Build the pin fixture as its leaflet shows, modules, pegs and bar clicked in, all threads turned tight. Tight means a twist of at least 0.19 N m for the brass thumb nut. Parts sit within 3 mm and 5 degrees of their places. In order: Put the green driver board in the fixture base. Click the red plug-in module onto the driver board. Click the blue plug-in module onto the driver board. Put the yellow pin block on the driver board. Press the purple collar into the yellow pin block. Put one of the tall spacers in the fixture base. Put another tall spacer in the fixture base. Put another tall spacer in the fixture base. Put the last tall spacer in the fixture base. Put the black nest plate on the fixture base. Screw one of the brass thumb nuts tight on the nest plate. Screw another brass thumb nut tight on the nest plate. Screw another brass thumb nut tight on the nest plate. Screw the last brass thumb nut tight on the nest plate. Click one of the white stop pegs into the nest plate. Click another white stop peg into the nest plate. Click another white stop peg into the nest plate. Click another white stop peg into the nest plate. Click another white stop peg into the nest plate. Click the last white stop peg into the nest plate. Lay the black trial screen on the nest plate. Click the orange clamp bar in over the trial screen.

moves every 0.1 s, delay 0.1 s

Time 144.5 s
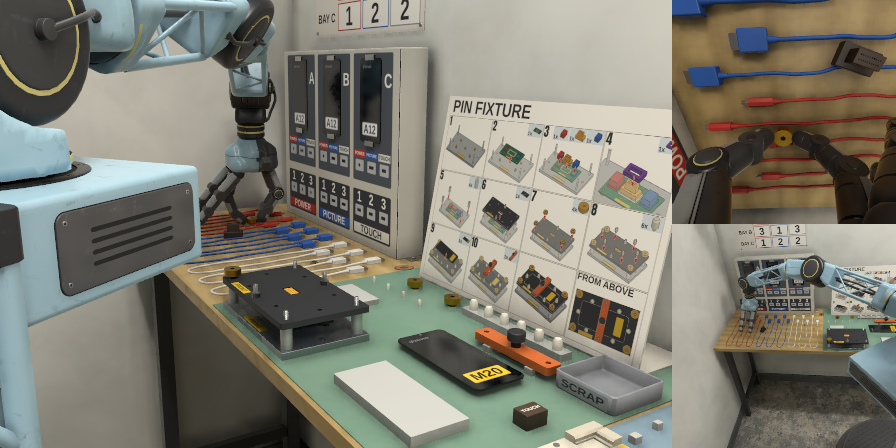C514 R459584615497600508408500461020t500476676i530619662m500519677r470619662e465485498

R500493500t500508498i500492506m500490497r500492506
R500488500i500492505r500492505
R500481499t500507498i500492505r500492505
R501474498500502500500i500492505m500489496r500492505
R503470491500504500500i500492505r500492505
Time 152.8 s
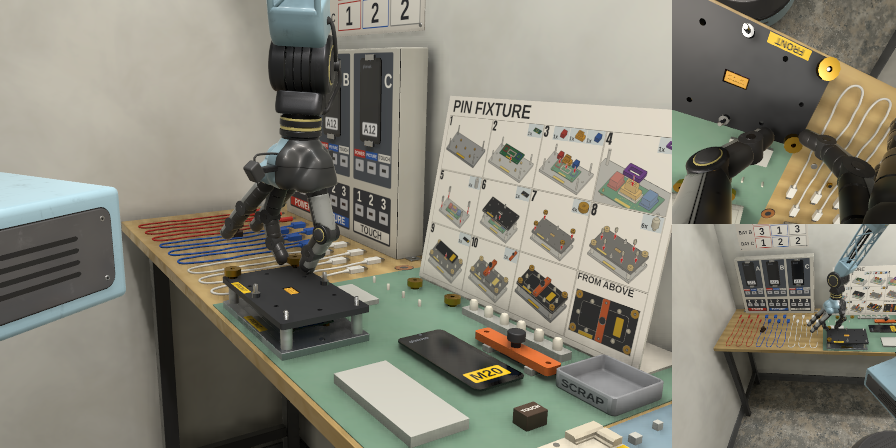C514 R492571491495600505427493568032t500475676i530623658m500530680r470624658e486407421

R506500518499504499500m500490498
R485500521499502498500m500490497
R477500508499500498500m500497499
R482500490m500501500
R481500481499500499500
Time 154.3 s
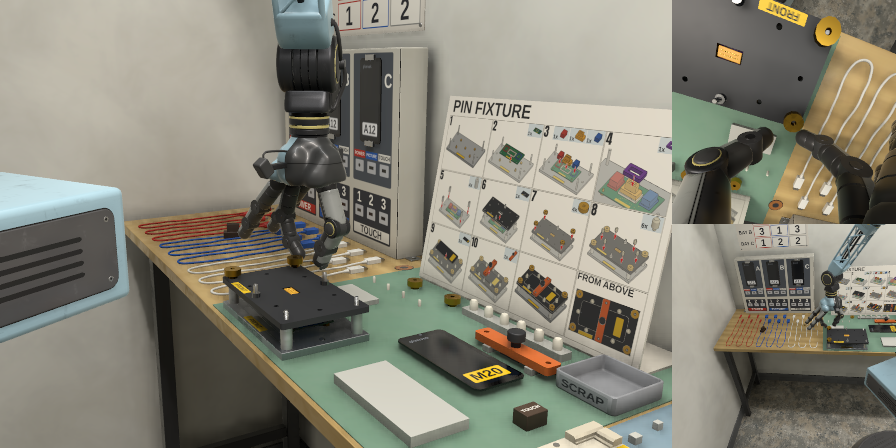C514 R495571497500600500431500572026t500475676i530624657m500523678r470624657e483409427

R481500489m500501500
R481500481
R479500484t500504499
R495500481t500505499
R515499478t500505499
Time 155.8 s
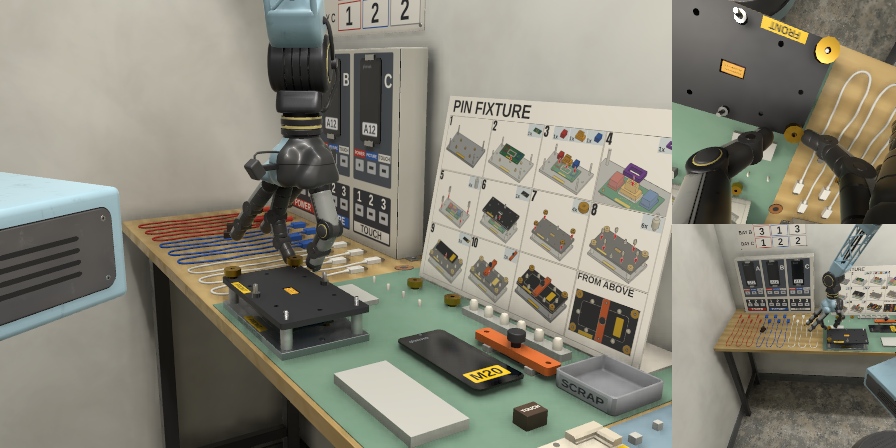C514 R495571493500600501431500572032t500475676i530624657m500531680r470624657e482407426

R486501520m500485496
R478500507m500497499
R482499489m500505501
R481499481m500508502
R479500483
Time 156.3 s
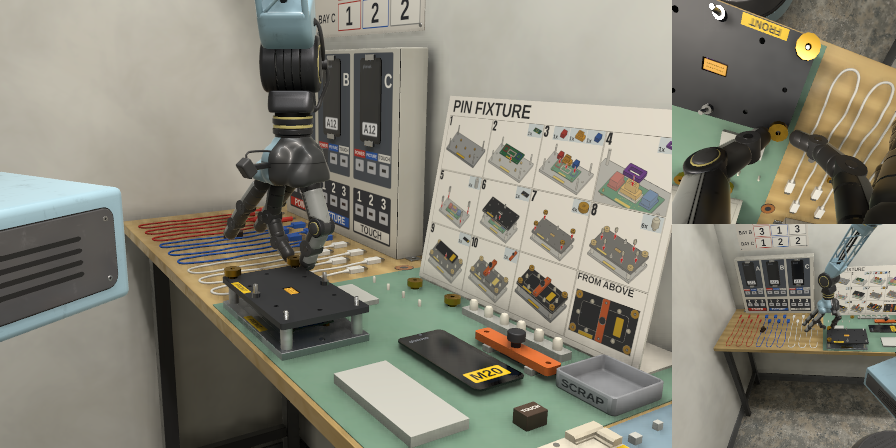C514 R491571496500600500431500572022t500471677i530624657m500517676r470624657e480408429

R495501481t500505499
R516500479t500504499
R522500492t500501499
R517500511
R519500520
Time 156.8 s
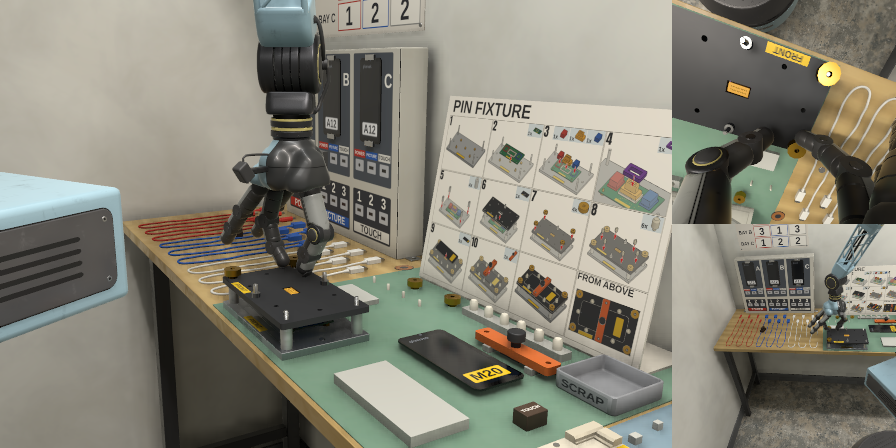C514 R491571487500600500431500572026t500475676i530624657m500524678r470624657e480405425

R523500519
R507500519m500491498
R486500520m500491498
R478500508m500497499
R482500489m500501500
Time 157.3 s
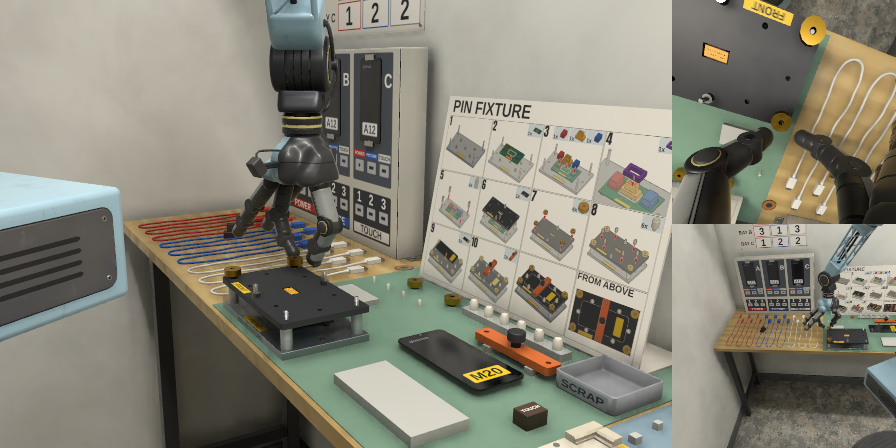C514 R494571498500600500431500572025t500475675i530624657m500523678r470624657e482410429

R481499481t500501500m500501500
R479500483t500504500
R495500481
R515500479t500504499
R522500492t500501500
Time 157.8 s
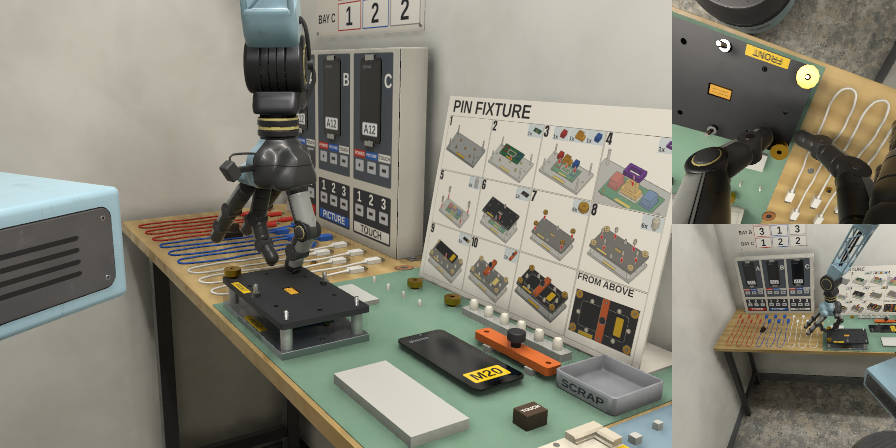C514 R487571489501600500431500572025t500474676i530624657m500523678r470624657e477405427

R518500511
R519500520m500499500
R523500518m500494499
R507500518m500491498
R486500521m500490498
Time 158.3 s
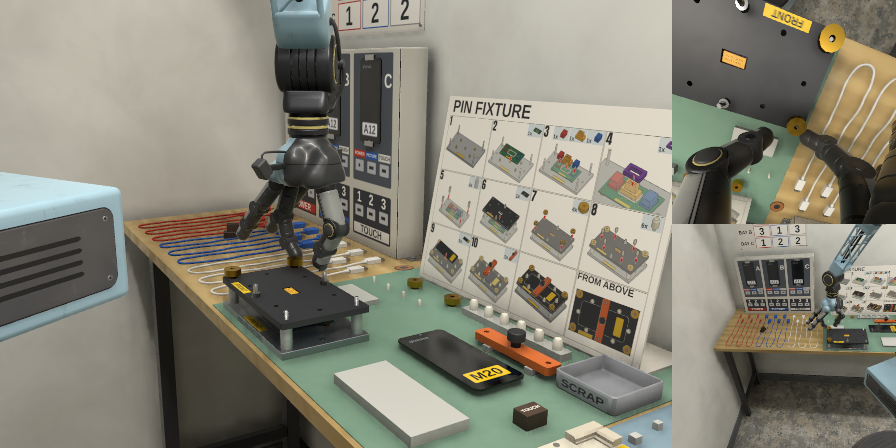C514 R497571494500600500431500572029t500475676i530624657m500527679r470624657e483408426

R477500508m500497499
R481500489m500501500
R481499481
R479500483t500504499
R495501481
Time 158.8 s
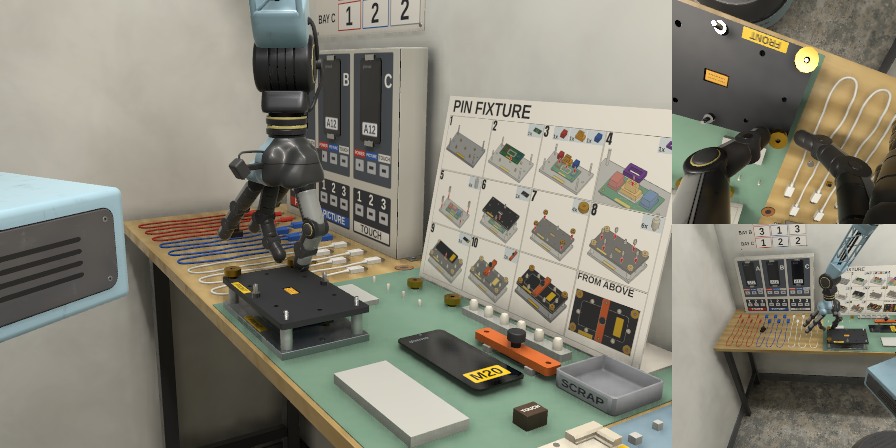C514 R487571493500600500431500572029t500471677i530624657m500523678r470624657e479407428

R516500479t500504498
R522500492t500501499
R517500511
R519500520
R523500518m500494499
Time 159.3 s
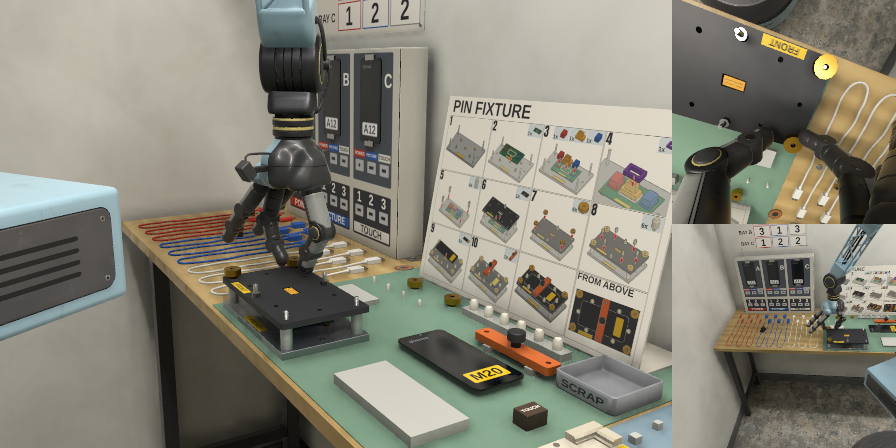C514 R492571491500600500430500572032t500475675i530624657m500530679r470624657e481406425

R507500518m500491498
R485500520m500490498
R477500508m500497500
R482500489m500501500
R481499481t500502500
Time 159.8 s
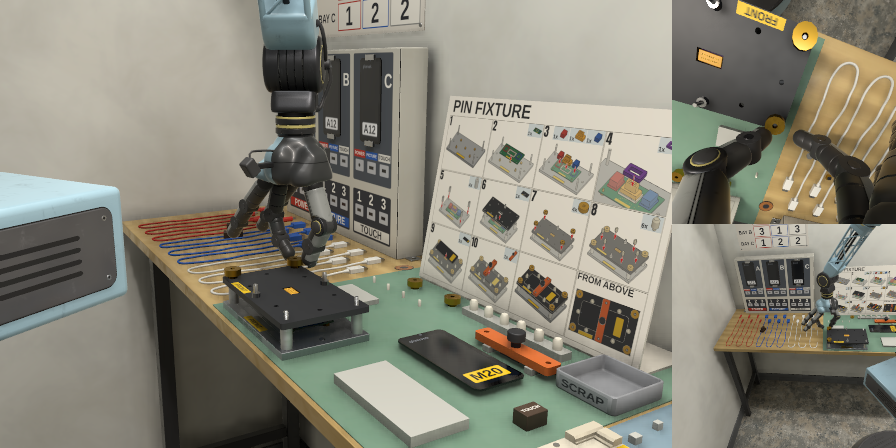C514 R491571498500600500431500572027t500472676i530624657m500521678r470624657e481409429

R479500484
R495501481t500505499
R516500478
R522499492t500501500
R516500511
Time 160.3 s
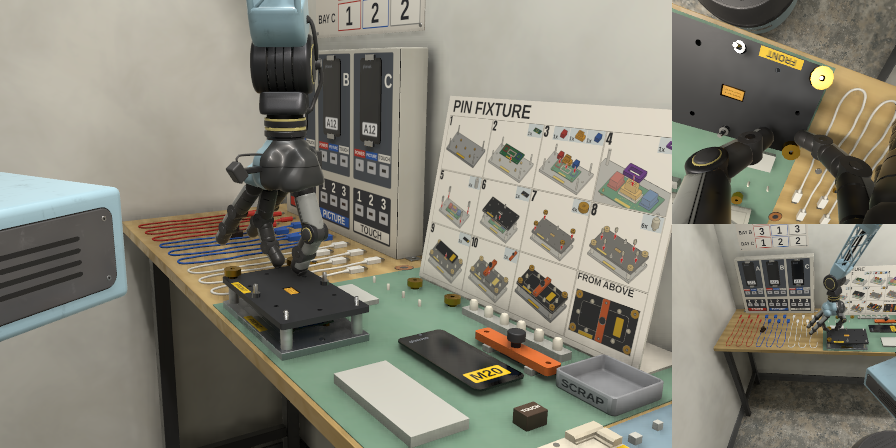C514 R490571487500600500431500572025t500475676i530624657m500523678r470624657e478405425

R509501515
Rm500495499
R505499500m500492499
Rm500490498
R504500500m500488498
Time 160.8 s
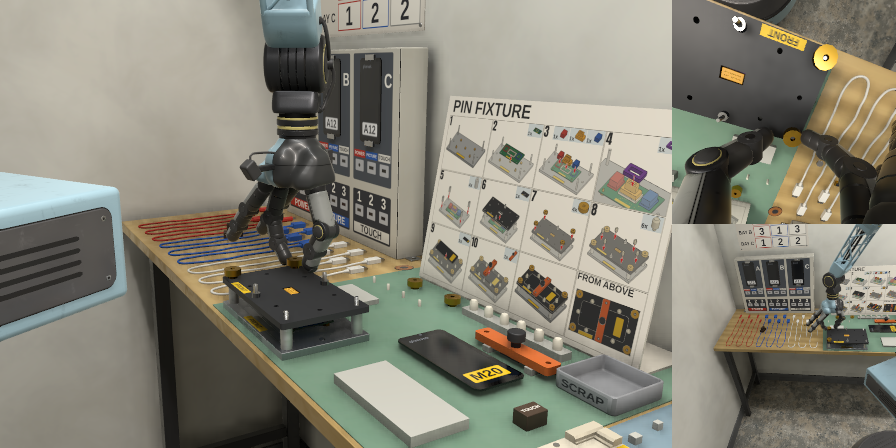C514 R493571491500600500430500572033t500475676i530624657m500531680r470624657e481407426

R511500504m500486497
R517500510m500485497
R505501518m500483496
R486501520m500485496
R478499507m500497499
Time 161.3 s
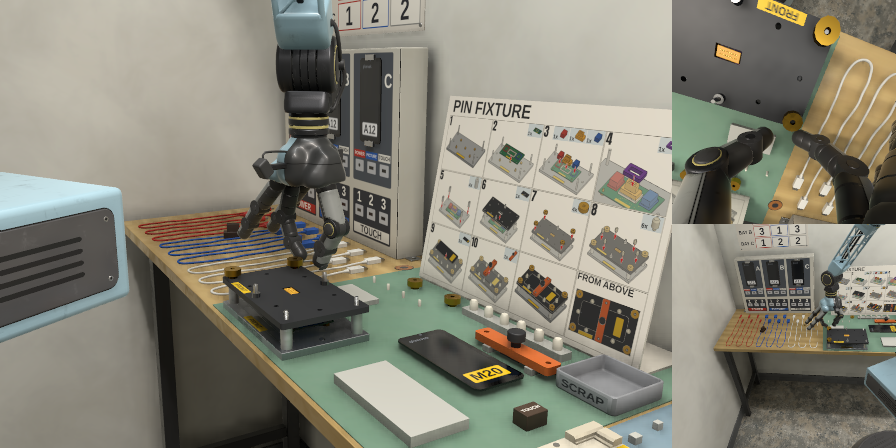C514 R495571497500600500431499572020t500475676i530624657m500518677r470624657e483409427

R482499489m500506501
R482500481m500508502
R479501483
R494501481t500504499
R515500479t500504499
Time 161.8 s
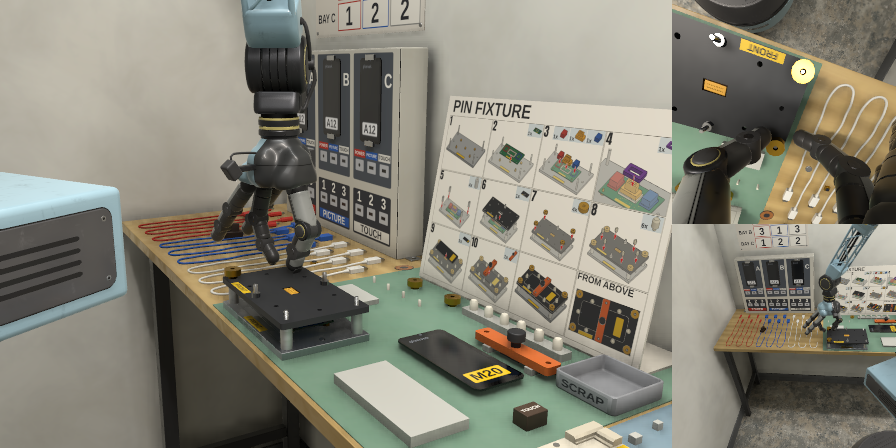C514 R485571492500600500431500572026t500473676i530624657m500522678r470624657e477406428

R522499492t500501499m500501500
R518500511
R519500520
R524500519m500495499
R508500519m500491498
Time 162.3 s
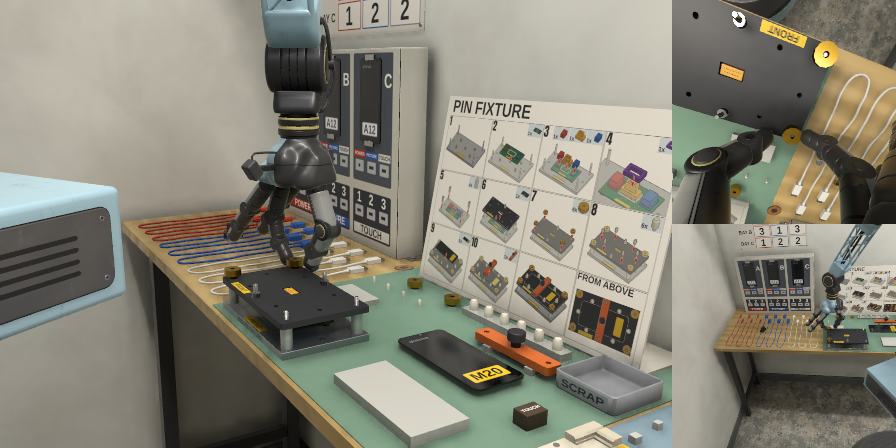C514 R495571493500600500430500572033t500475675i530624657m500531680r470624657e482407426

R486500521t500500501m500491498
R481500510m500498499
R489500492
R496500484501500501500
R497501486503500502500
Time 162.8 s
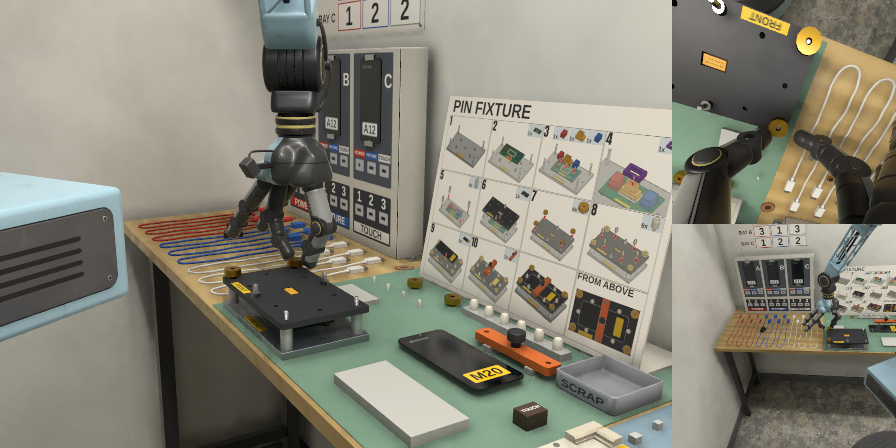C514 R491571496500600500431500572026t500473677i530624657m500522677r470624657e480409429

R499501492502500502500t500502499m500501501
hold
hold
hold
R500501500t500501500m500498500
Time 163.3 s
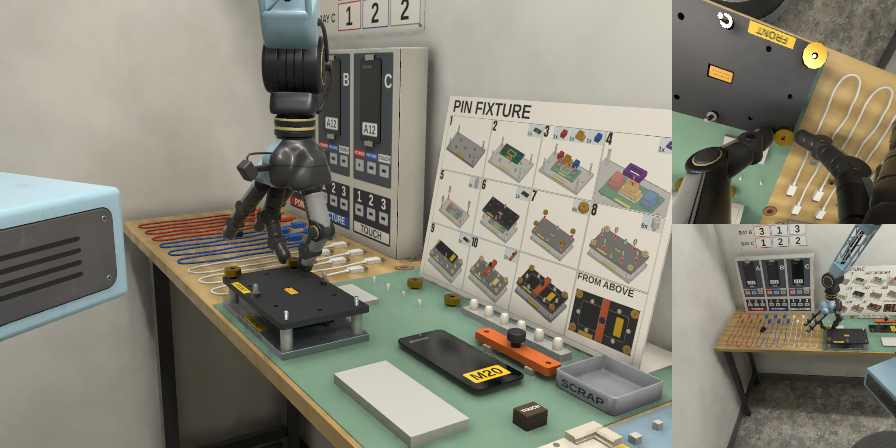C514 R491571493498600502431497572025t500475676i530624657m500524678r470624657e482407426

R500502501500501501500t500504500m500494500
hold
Rt500504500m500498499
Rt500506498i500499501m500488495r500499501
R500502500500501500500t500519492i500494505m500468485r500495504
R500502500500508500500t500531484i500493506m500453471r500493506
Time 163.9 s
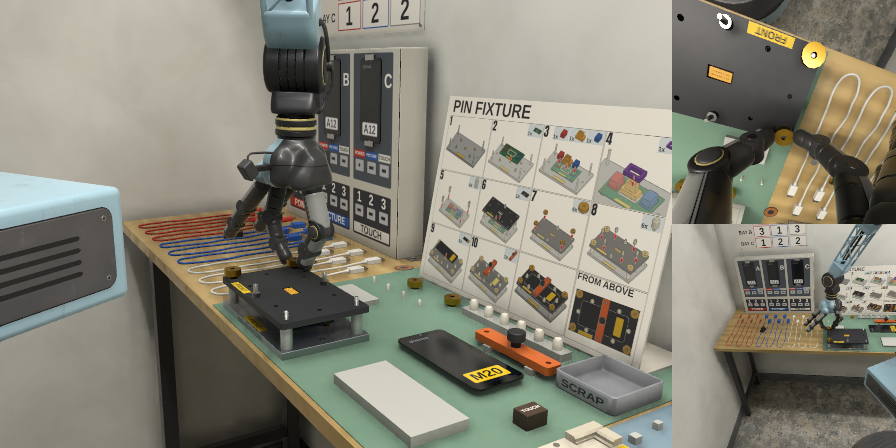C514 R491571493498600502431497573021t500477676i530624657m500521678r470624657e482408426

R500502500501515500500t500533482i500492506m500450467r500492506
R500502500501518500500t500533483i500492506m500450468r500492506
R500501500500519500500i500492506r500492506
R500501500500520501500i500492505r500492505
R499501500500520500500i500492505r500492505
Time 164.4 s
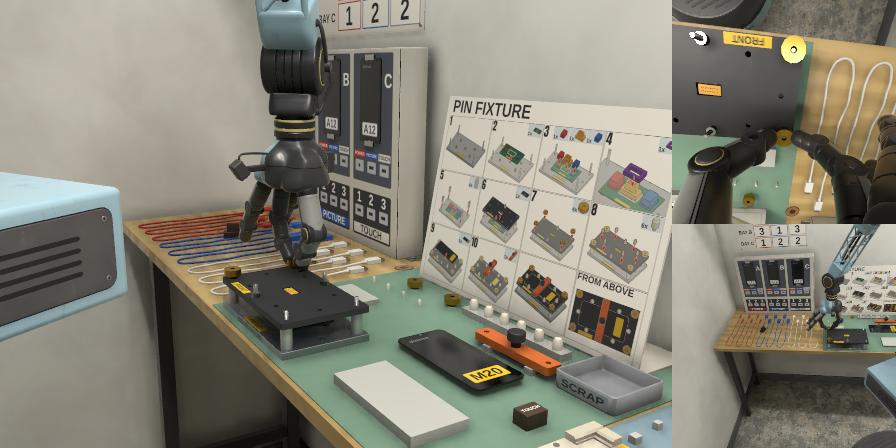C514 R491572494499600503452497587016t500480674i530613666m500519677r470613666e478407428

R500501500500519500500i500492505r500492505
R500501500500518500500i500492505r500492505
R500501500500512500500i500492504r500492505
hold
hold
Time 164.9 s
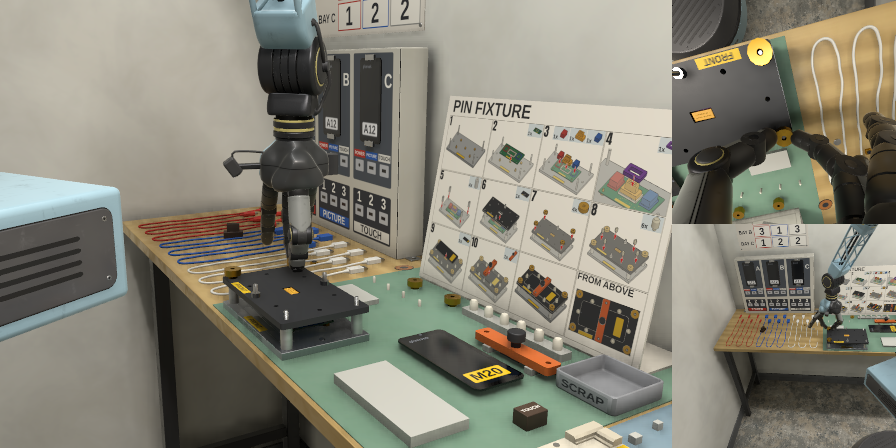C514 R491572494499600503480497598016t500480674i530601674m500518677r470601674e474406430

R500501500500508500500i500496502
R500501500500515500500
R500501500500518500500
R500501500500518500500
R500501500500518500500
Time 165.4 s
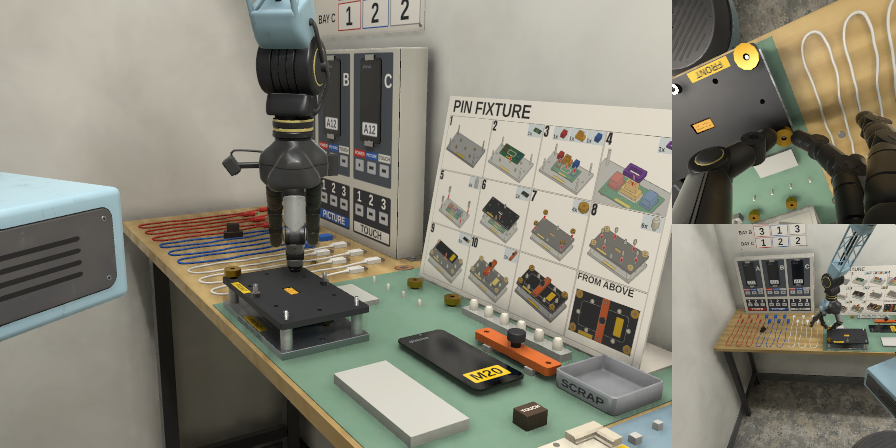C514 R491572494500600503497497600016t500480674i530595676m500518677r470598675e471406431

R500501500500517500500
R500501500500512500500
hold
hold
R500501500500509500500
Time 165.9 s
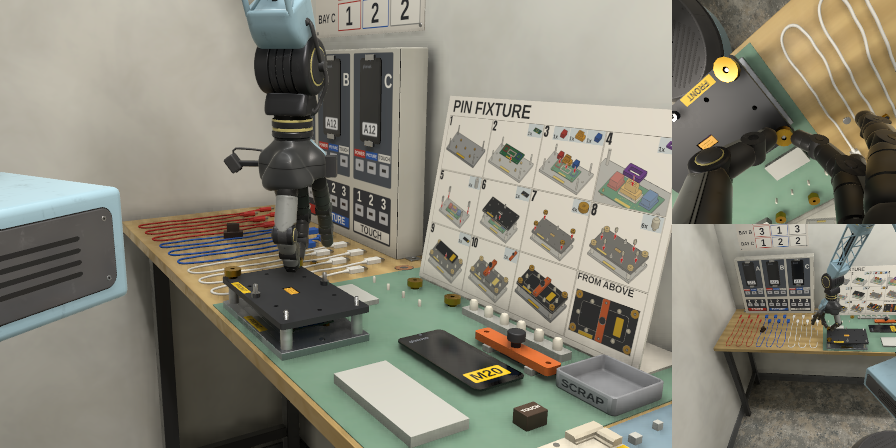C514 R491572494500600503519497598016t500480674i530594677m500518677r470598675e468405433

R500501500500515500500
R500501500500512500500
hold
hold
R500501500500509499500
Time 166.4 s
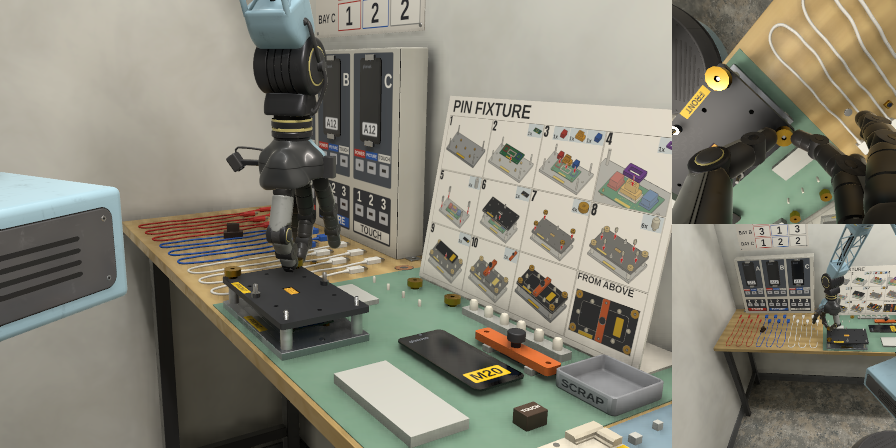C514 R491572494501600503532497595016t500480674i530594677m500518677r470598675e466405433

R500502500500515499500
R500501500500512500500
hold
hold
R500502500500509500500
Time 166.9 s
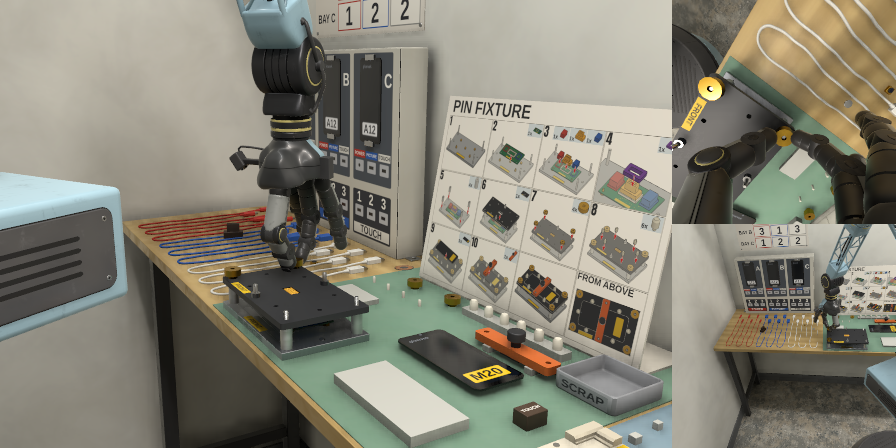C514 R491572494501600503545497589016t500480674i530594677m500519677r470598675e463405435

R500502500500516500500
R500501500500512499500
hold
R500502500500503500500
hold
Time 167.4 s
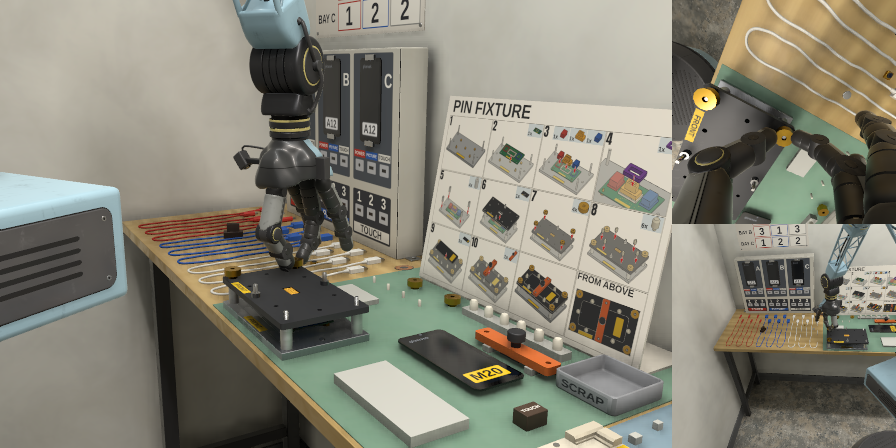C514 R491572494502600503557496582016t500480674i530594677m500519677r470598675e461405436

hold
R500502500500507500500
R501502500500512500500
R500502500500509500500
hold
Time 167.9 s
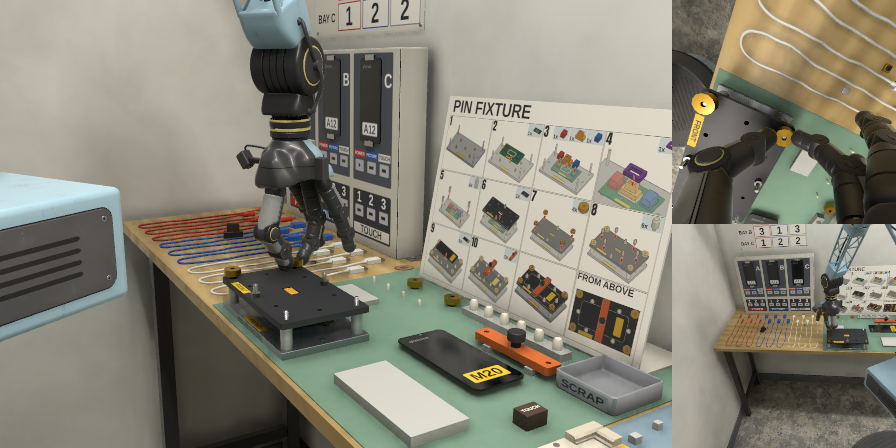C514 R491572494502600503563497577016t500479674i530594677m500519677r470598675e460405436

hold
R500501500t500517493m500472487
R500500500500501500500t500501500m500499500
R500500500500500500500t500499500m500500501
Rm500500499
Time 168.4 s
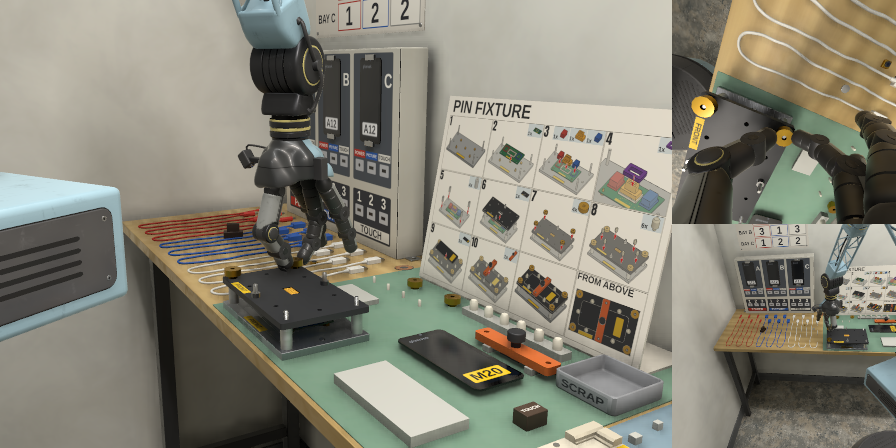C514 R491571494502600503564497576018t500479674i530594677m500520678r470598675e460405436

Rt500499499m500499499
R500500500m500500499
R500496500t500496500m500503500
R500492500
R500488500
R502487500500499500500t500498501i500515492m500502500r500513492
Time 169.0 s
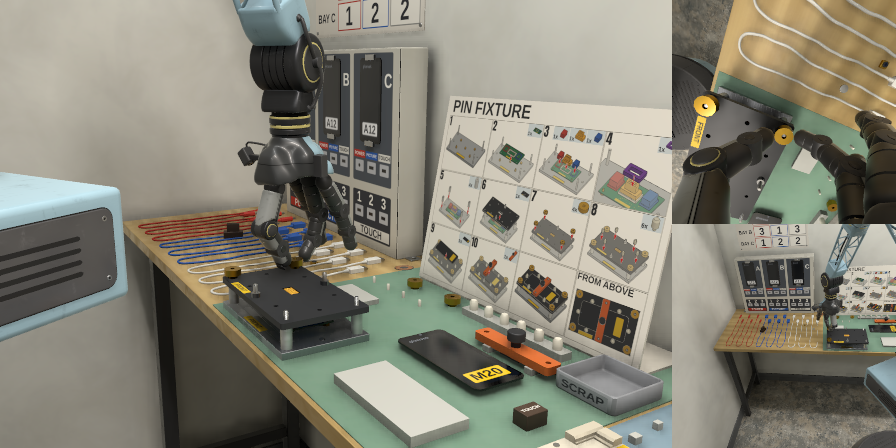C514 R491570494502600503564497576026t500475674i530594677m500523678r470598675e459404435

R514487502500491500500i500522487m500502500r500516491
R527489506499481500500i500522486r500516490
R540493508499474501500t500499501i500515489r500514490
R547496510499470501500i500510492r500510492
R550499511500469501500i500507495r500507494
